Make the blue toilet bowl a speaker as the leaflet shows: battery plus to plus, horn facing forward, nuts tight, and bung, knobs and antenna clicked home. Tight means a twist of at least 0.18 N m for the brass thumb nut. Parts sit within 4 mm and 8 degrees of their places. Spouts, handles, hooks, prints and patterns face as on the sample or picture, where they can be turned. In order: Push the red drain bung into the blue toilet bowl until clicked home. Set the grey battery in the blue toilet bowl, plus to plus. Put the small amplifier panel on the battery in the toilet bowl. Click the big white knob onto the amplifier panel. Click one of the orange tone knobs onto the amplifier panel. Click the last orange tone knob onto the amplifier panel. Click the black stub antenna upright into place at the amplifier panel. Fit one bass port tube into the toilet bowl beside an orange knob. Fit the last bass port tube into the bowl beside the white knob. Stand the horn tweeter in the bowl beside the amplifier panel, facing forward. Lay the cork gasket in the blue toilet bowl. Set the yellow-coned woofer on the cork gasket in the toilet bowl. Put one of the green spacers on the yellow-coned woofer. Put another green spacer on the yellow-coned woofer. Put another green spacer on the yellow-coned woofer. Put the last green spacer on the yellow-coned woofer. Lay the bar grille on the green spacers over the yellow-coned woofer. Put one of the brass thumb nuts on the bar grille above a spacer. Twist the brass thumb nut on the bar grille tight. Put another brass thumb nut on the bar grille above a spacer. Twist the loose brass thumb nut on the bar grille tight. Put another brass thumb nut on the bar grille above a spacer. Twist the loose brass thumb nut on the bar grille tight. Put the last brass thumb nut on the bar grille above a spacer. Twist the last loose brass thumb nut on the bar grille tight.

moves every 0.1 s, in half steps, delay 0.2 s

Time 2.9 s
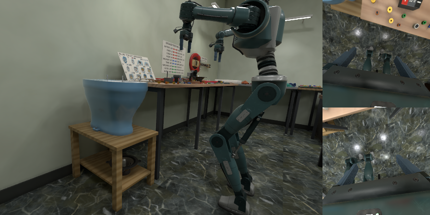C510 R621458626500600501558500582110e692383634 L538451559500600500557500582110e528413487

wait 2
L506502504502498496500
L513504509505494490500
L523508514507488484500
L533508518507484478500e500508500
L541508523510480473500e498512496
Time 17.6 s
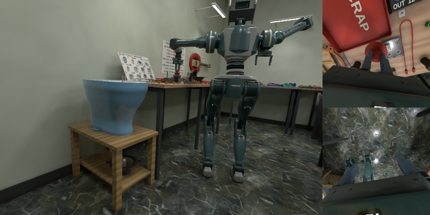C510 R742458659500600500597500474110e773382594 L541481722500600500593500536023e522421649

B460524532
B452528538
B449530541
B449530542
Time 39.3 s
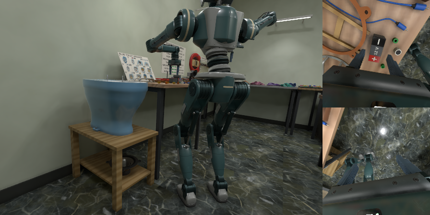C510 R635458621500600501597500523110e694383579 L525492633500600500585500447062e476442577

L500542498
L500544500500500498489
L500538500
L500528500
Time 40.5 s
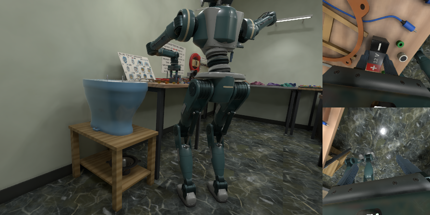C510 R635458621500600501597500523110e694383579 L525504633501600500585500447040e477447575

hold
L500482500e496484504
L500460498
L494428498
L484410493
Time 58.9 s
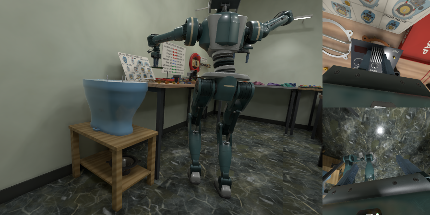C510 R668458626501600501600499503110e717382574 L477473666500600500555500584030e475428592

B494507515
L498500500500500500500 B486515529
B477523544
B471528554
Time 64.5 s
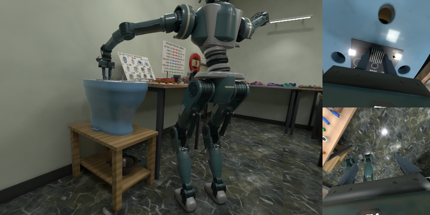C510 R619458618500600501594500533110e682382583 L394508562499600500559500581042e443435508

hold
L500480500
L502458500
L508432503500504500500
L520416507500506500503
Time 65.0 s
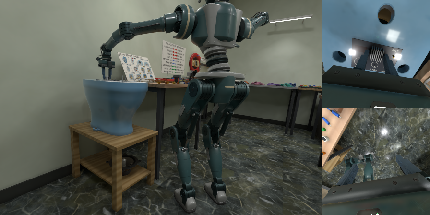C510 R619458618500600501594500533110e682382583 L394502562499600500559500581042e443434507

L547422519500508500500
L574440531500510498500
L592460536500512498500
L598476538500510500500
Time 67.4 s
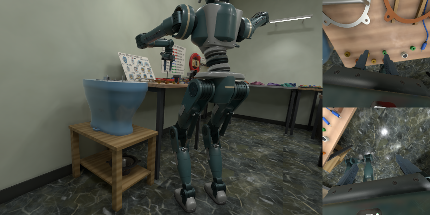C510 R619458618500600501594500533110e682382583 L515484610500600500587500549045e465440556

L602508539500510498500e576498561
L598514538500510500500
L578524531500508500500
L553534520502506500500
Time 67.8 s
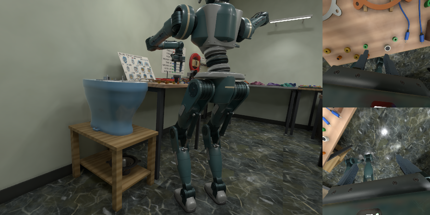C510 R619458618500600501594500533110e682383583 L537486618500600500590500543045e482440570

L525540510
L508538505
L502536500500500498500
L500532500
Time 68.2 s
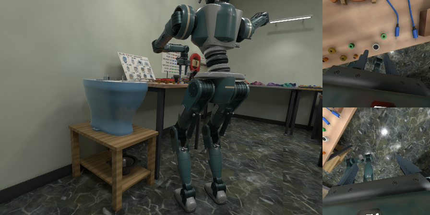C510 R619458618500600501594500533110e682383583 L544494621500600500591500540045e489444572

L498520500
hold
hold
hold
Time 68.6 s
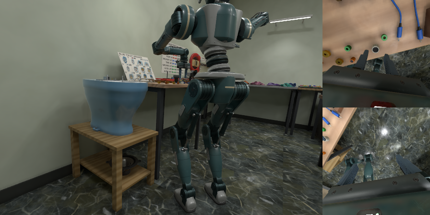C510 R619458618500600501594500533110e682383583 L544499621500600500591499540045e489446571

hold
L498514500
L496530500
L496542500
L498544500500500500493
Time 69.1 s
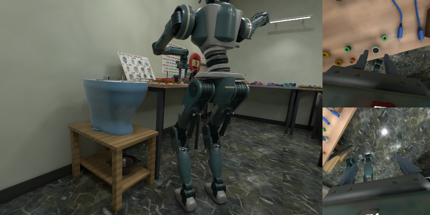C510 R619458618500600501594500533110e682383583 L544502621500600500591500541045e489447571

L500538500
L500528500
L500514500
hold
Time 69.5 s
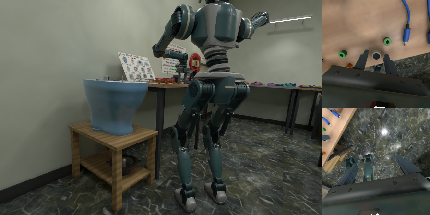C510 R619458618500600501594500533110e682383583 L543510621500600500591500540045e490451569

hold
L500500500500500500473
hold
hold
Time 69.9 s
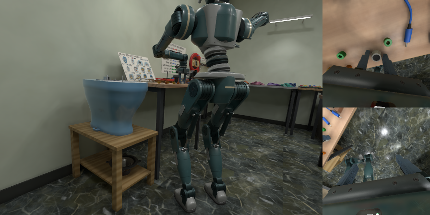C510 R619458618500600501594500533110e682383583 L543510621500600500591500540027e490451569

hold
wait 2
L500482500
L498458500e493476508
L486430495500496500500e480466505
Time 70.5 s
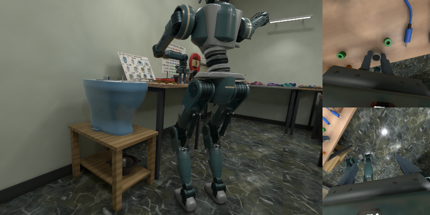C510 R619458618500600501594500533110e682383583 L543509621500600500591500540026e490451570

L473416486500492500500e466464498
L450418475498490500500e447466484
L428430463498488500500e432470469
L413452456500488500500
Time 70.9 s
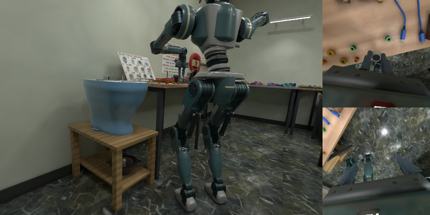C510 R619458618500600501594500533110e682383583 L537492619500600500589500545026e482443569

L405470452500490502500
L401486449498490502500
L399496449498490500500
L399500449498490500500
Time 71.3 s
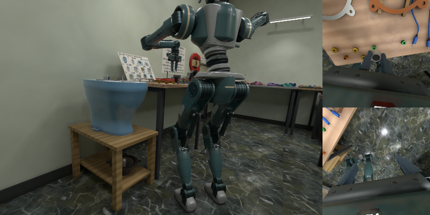C510 R619458618500600501594500533110e682383583 L517485608500600501585500552026e465440556

L399500449500492500500
L399500449500492500500e444482410
L399500449498492500500e452478411
L399500451498490500500e462478413
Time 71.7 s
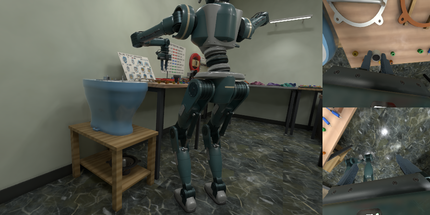C510 R619458618500600501594500533110e682383583 L496485597500600501582499558026e451439538

L399502451500490502500
L399500449500492502500
L399500449500492500500
L399500449500490500500
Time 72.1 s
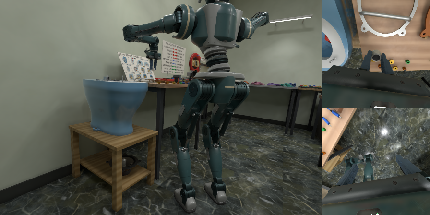C510 R619458618500600501594500533110e682383583 L474485586500600500578500563026e444434518

L399500449500490500500
L399500449500492502500
L399500449498492502500
L399500449500492500500
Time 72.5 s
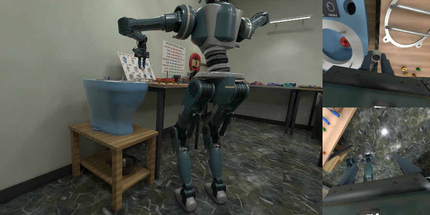C510 R619458618500600501594500533110e682383583 L452485575500600501573500568026e442429501

L399502449500490500500
L399500449500490500500
L399500451500492502500
L399502451500492502500
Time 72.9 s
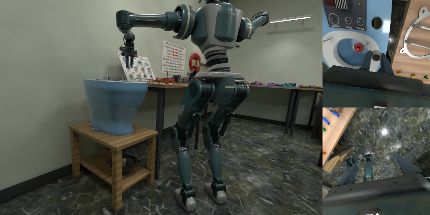C510 R619458618500600501594500533110e682383583 L430485564500600500568500573026e443425491

L399504449500490502500
L401508449500490500500
L405514452500490500500
L422526461500492502500
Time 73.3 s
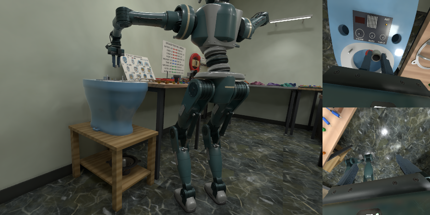C510 R619458618500600501594500533110e682383583 L408485554500600500563500577026e443423488

L446536472500494502500
L471540486
L492540497498498500500
L500538500
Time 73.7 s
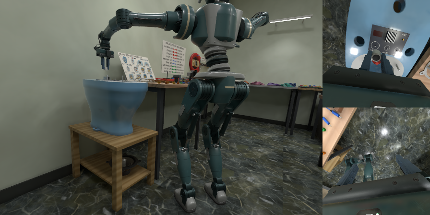C510 R619458618500600501594500533110e682383583 L395493547499600500560500580026e443425490

L500532500
L502520502
hold
hold
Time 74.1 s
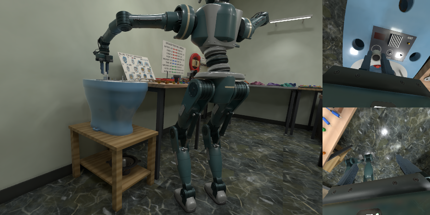C510 R619458618500600501594500533110e682382583 L395499547500600500559500581026e443427492

hold
hold
L500512498502500500500
L500524498
L500528498
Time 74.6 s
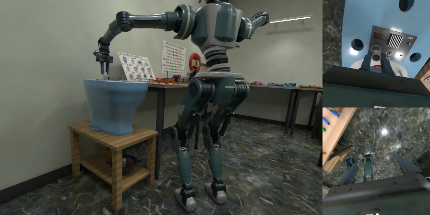C510 R619458618500600501594500533110e682382583 L395500547500600500559500580026e443427492

L502524498
L500522500
L500520500e500500506
L502520500e500502506
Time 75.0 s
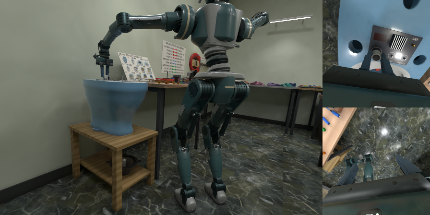C510 R619458618500600501594500533110e682382583 L395505547499600501559500581026e443429493

L500518502e500502506
L500526500
L500532500
hold
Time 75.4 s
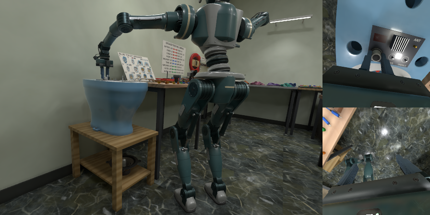C510 R620458618500600501594500533110e682383583 L395507547499600501559500581026e443429494

hold
L500518500
L500508500
L500506500
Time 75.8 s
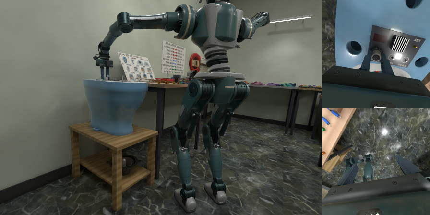C510 R620458618500600501594500533110e682383583 L395507547499600501559500581026e443429494

hold
hold
L500504500498500500511
L500502500
hold
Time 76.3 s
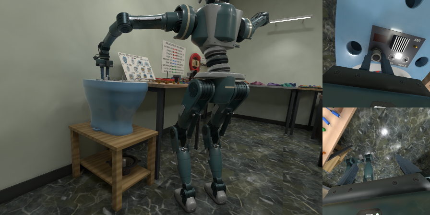C510 R619458618500600501594500533110e682383583 L395507547499600501559500581029e443429494

hold
hold
hold
L500482500
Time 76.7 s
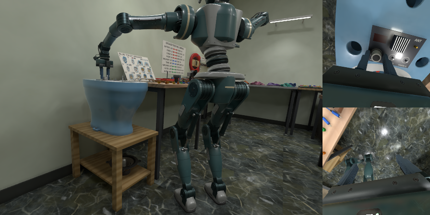C510 R619458618500600501594500533110e682383583 L395507547499600500559500581037e443429494

L502460500
L510434503
L526418506
L555424514
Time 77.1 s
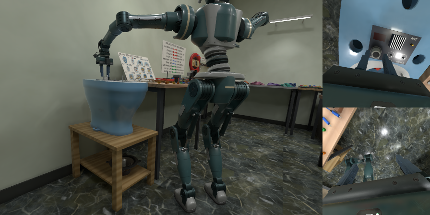C510 R619458618500600501594500533110e682383583 L396499547499600500559500581037e443426491

L581444519
L599466523
L605480525
L609490525
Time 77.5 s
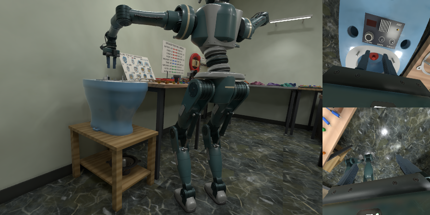C510 R619458618500600501594500533110e682383583 L412486551499600500559501581037e444421484

L609496525
L609500525
L610502527
L608502527
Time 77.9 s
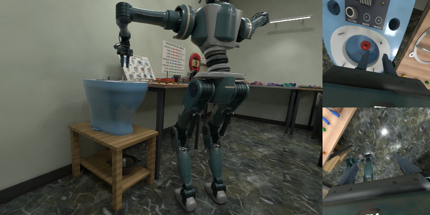C510 R619458618500600501594500533110e682383583 L435485556499600500559501581037e445420483

L608500527
L607500525
L607500525
L607500525e492524560
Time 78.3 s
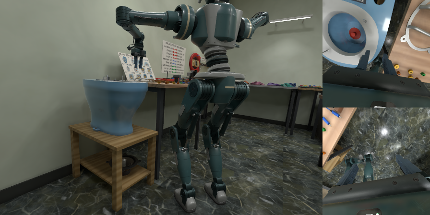C510 R619458618500600501594500533110e682383583 L459485562499600500559500581037e443424489

L608500527
L608502527
L607504525
L607508523
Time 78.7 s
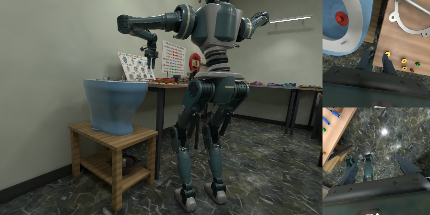C510 R619458618500600501594500533110e682382583 L482485567499600500559500581037e442431505

L601514523
L583526519
L557536514
L528540506e511518521
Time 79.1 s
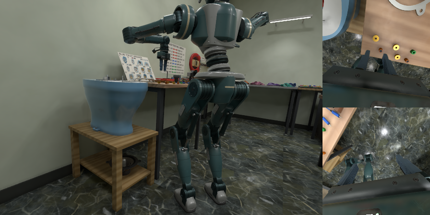C510 R619458618500600501594500533110e682382583 L503488572499600500559501581037e447440524

L508538503
L500536500
L500532500
L500518500
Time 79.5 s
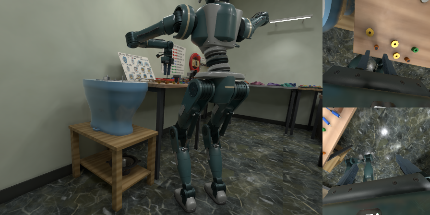C510 R619458618500600501594500533110e682382583 L507497573500600500559501581037e449444527

L500506500
hold
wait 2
L500514500
L500530500502500498491
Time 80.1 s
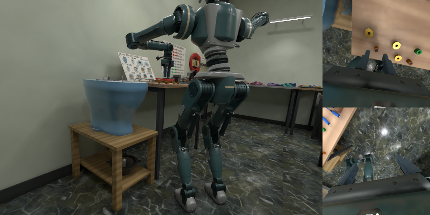C510 R619458618500600501594500533110e682382583 L507499573500600500559500581037e449445527

L500540500
L498542500500500500500
L500536500
L500526500
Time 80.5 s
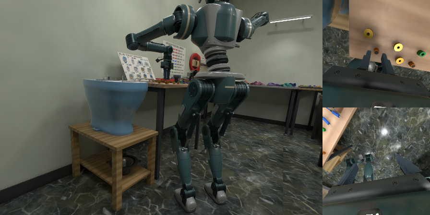C510 R619458618500600501594500533110e682382583 L507506573501600501559499581028e450448525

L500514500
hold
hold
L502500500500500500472
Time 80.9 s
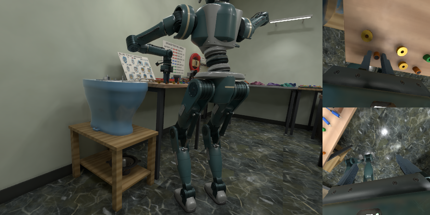C510 R619458618500600501594500533110e682382583 L507511573500600500559500580028e450449525

hold
L500500500
hold
hold
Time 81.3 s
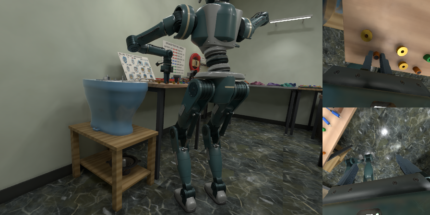C510 R619458618500600501594500533110e682382583 L507511573500600500559500580017e450449525

hold
L500482500
L498460500500498500500
L490438499500494500500
L476422496500488500500
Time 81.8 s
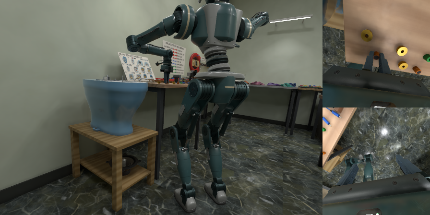C510 R619458618500600501594500533110e682382583 L507508573500600500559499581017e450448525

L454420493500486500500
L433430490500486500500
L413450486498486500500
L403466484498486500500
